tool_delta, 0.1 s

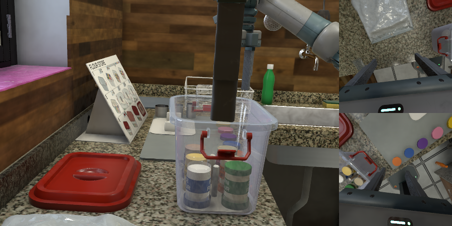R 210 165 1081, 0 100 0, 73 0 69, 66. L 70 82 444, 0 100 0, 14 0 99, 128. Base. Camera 392, 1 23 97, 100 -4 0

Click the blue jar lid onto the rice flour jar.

R522528552499501501500 L500500501500500500500 B500500500
